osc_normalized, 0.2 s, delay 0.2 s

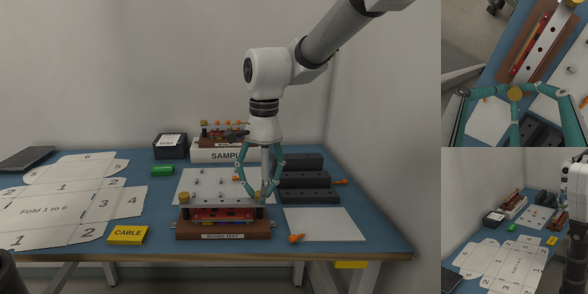R 282 -468 85, -1 0 -100, 100 8 -1, 24, tips 0 -18 200, 16 10 200, -16 9 199. Base. Camera -218 -435 435, 91 11 -41, 10 -99 -4

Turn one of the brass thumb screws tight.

[0.000, 0.000, 0.000, 0.004, 0.011, -0.584, 0.91, 0.000, 0.000, 0.000, 0.000, 0.000, 0.000, -0.006, 0.003, -0.003, 0.000, 0.000, 0.000]
